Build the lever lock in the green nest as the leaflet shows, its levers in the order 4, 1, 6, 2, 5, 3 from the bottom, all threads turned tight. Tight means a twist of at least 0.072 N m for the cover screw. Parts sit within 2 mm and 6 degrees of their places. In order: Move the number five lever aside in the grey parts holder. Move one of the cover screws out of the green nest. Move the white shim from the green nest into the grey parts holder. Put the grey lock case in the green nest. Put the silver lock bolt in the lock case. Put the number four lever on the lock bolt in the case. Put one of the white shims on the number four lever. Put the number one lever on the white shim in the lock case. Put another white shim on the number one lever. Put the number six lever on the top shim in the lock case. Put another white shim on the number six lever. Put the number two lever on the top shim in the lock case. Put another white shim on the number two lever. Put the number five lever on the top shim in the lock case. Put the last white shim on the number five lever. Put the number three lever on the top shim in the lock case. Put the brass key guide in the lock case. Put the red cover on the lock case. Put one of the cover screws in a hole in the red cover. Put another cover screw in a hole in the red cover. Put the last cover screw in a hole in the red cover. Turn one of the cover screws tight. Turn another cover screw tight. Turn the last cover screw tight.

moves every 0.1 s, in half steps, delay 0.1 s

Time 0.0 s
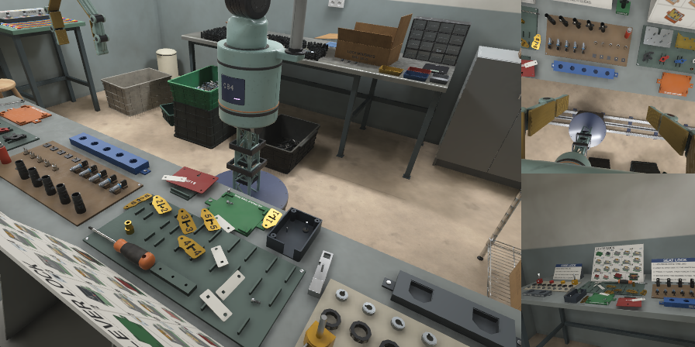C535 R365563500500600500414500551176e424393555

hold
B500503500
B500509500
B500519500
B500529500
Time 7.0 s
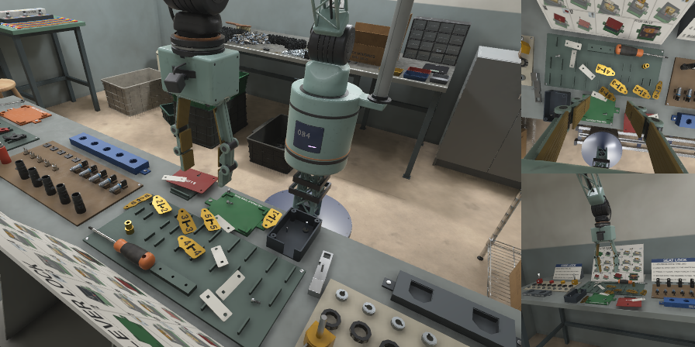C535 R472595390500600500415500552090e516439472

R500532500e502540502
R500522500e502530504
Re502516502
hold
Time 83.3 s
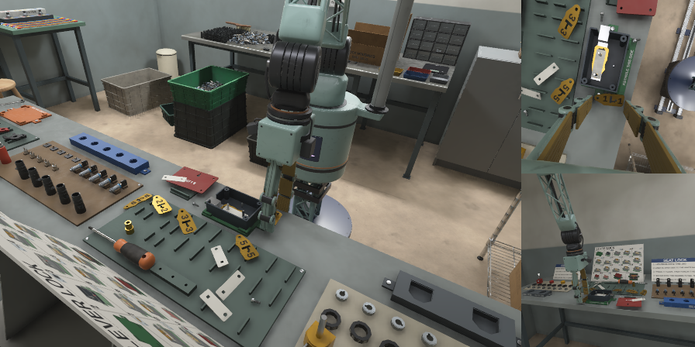C535 R512626394497600493545507589080e535445465

hold
hold
R500502502498500500490
hold
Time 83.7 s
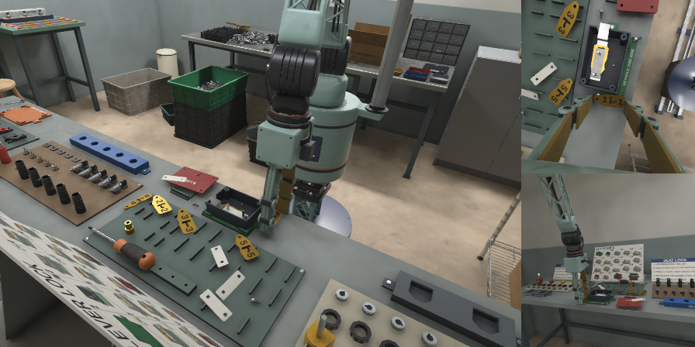C535 R512627394497600493545507589080e535446464

hold
hold
hold
hold
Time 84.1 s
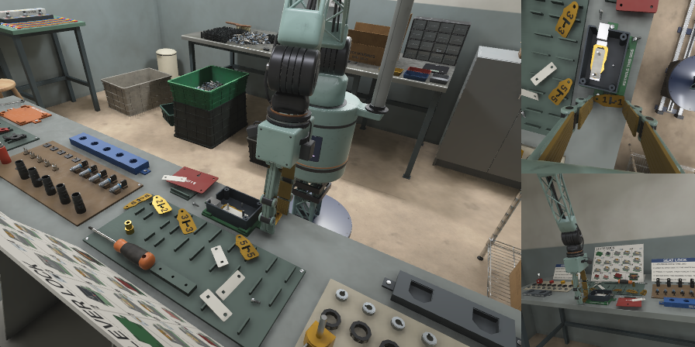C535 R512627394497600493545508589074e535446464

R500502500500498500495
hold
hold
R498486500
R498468500
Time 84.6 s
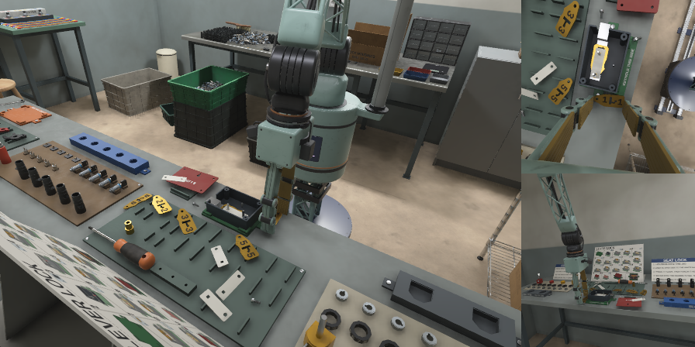C535 R512627394497600493544507589074e535445465

R498456502500496500500
R494456499502492500500
R488462501506482501500
R482468502508470499500
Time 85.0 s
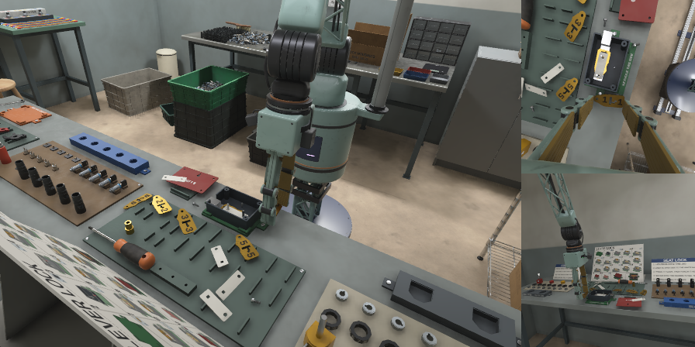C535 R512619394497600493542508591074e536442469

R472480503510454497500
R463492505513442495500
R461498506513436495500
R461500506511434493500
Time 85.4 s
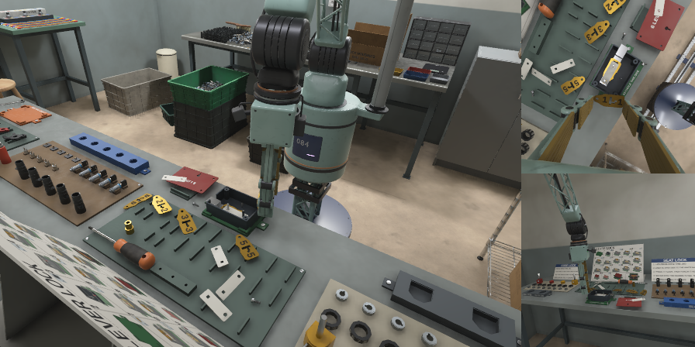C535 R505614395501600501504499600074e531443469

R461498506509434491500
R461498504509434489500
R461498506509434489500
R461498506507434487500
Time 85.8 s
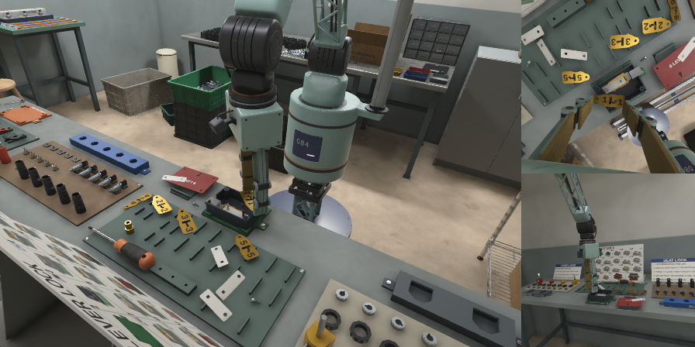C535 R498614396505599508461494592074e525447466

R463498507505438486500
R465500505504444484500
R474504503503456488500
R482506504503470492500
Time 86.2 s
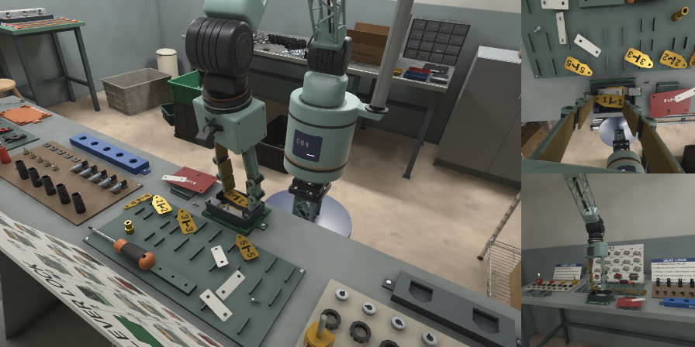C535 R489614397511598517421499561074e517453462

R492512501500486496500
R498516500500494500500
R500512500
hold
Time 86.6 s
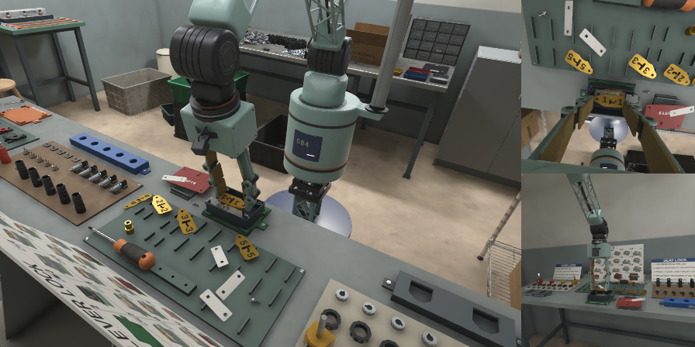C535 R487616398512597519415501552074e516455460

hold
hold
R500506500500502500500
R500512500498502500500
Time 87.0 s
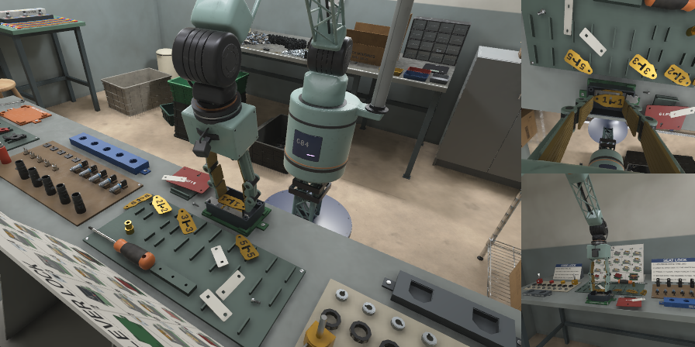C535 R487616398512597519415500552074e516455460

R500514498
R502512498
R500512500
R500512500
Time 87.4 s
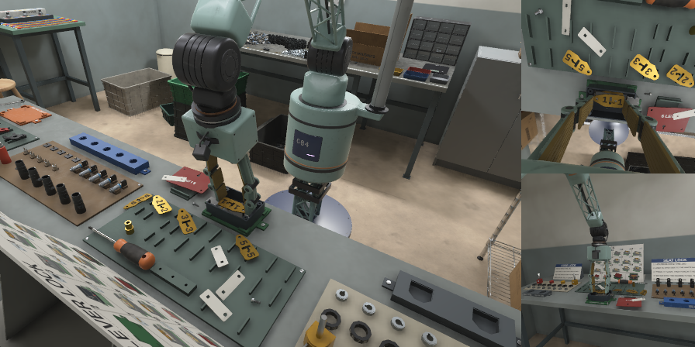C535 R487619398512598518415501553074e515456460

R500508500
hold
hold
hold
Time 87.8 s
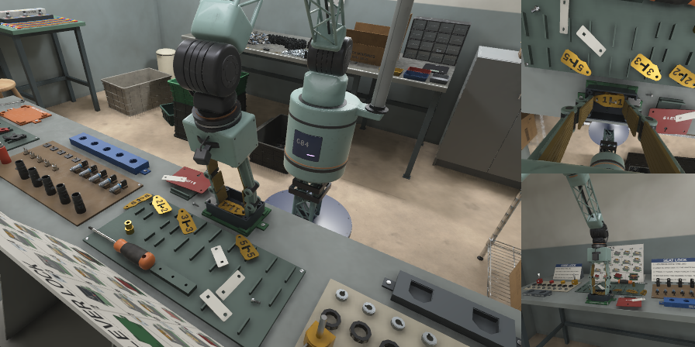C535 R487621398512598518415501553074e515457459

R500500500500500500510
R500500500500500500503
hold
hold
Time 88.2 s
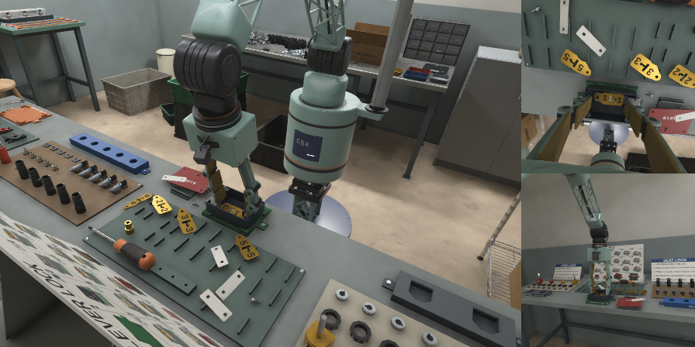C535 R487621398512598518415501553077e515457459

hold
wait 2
R500484496500498500500
R499470488500492500460
R498468458500472500460
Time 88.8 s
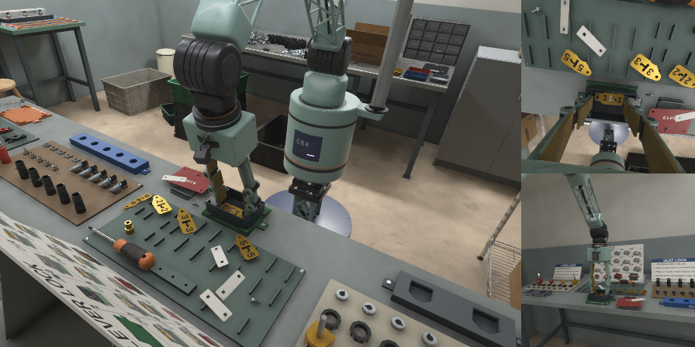C535 R487619397512598518414501552077e516456460

R496484421498450502460
R494494391500430504460
R494498377499420506465
R493502369499418506500
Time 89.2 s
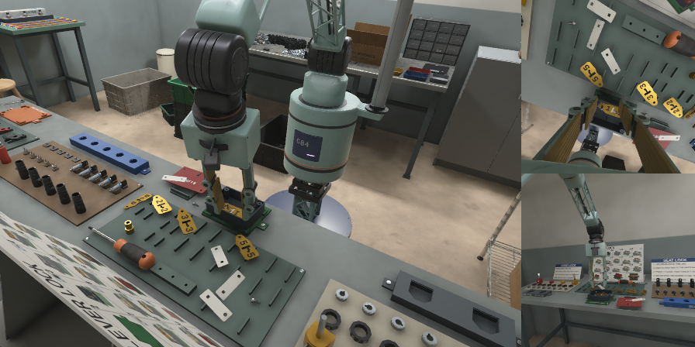C535 R486615383505598520402501521047e519461453

R492502371499420508500
R493502369501422508500
R494502373503424510500
R493504389501436510500
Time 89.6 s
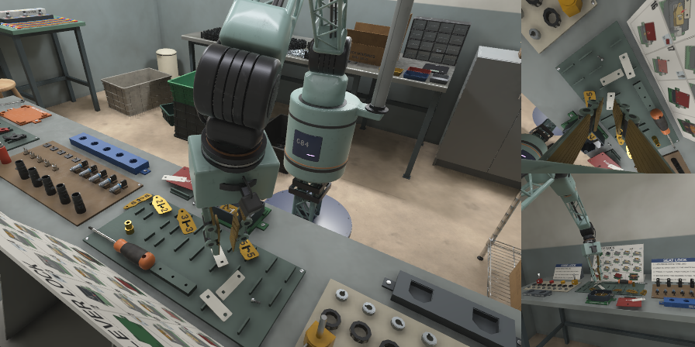C535 R485614351488597521410498456026e527481433

R496504411499450510500
R495512443499468508500
R499520470497482506500
R497524490
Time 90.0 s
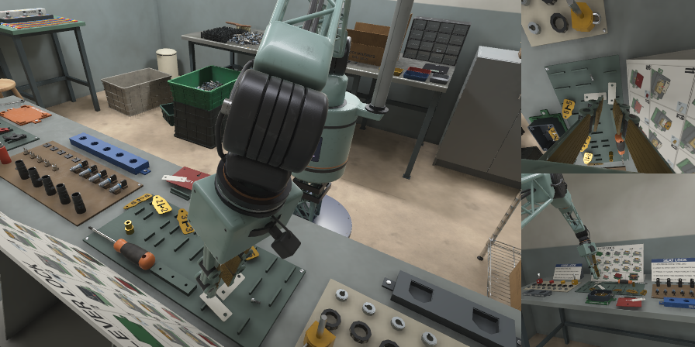C535 R485615336478596518427497431026e530489426

R498520496
R498514498498498500500
hold
hold
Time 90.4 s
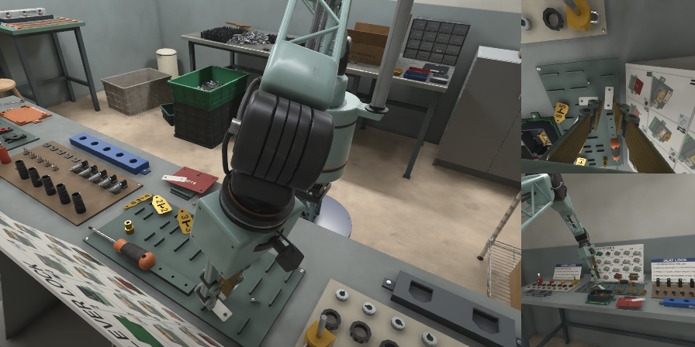C535 R484619334476596516430495429026e531491425

hold
hold
R498510500506494505500
R496518498513490509500
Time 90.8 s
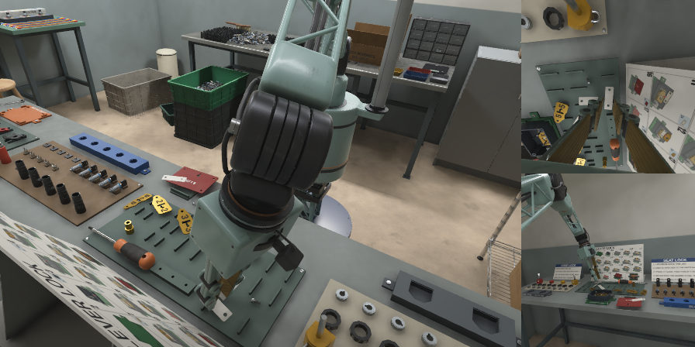C535 R484620334477596516430495429026e531491426

R498524498511492509500
R498522500506494505500
R500516502502498502500
R500516500
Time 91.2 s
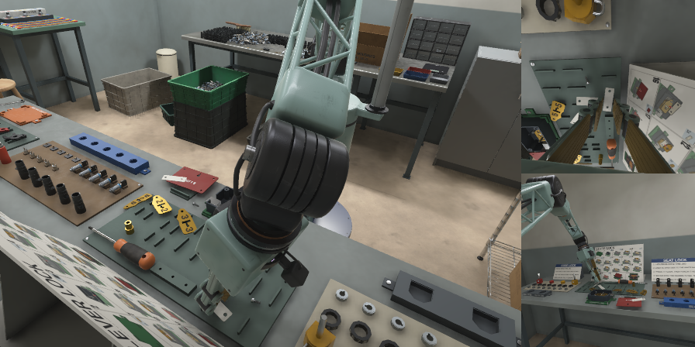C535 R483624334471593520435496424026e533497422

R500510500
hold
R500502500500500500491
hold
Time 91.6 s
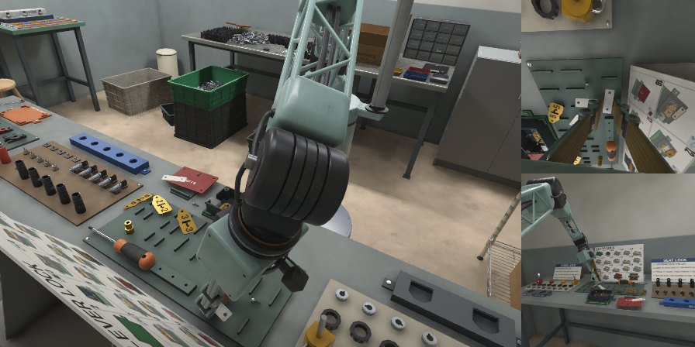C535 R484625334471593521435497424026e533498421

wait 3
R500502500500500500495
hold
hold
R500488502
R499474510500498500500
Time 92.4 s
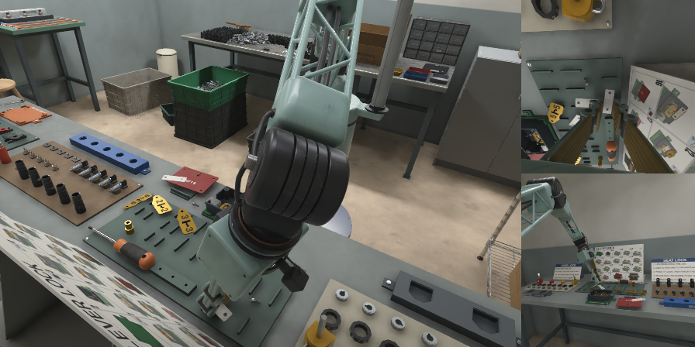C535 R484625334471593521435497424021e533497421

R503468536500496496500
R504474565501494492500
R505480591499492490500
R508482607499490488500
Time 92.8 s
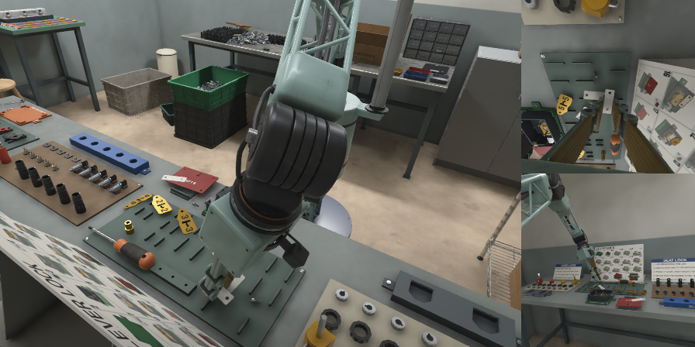C535 R484620344472594519438498422021e532482431

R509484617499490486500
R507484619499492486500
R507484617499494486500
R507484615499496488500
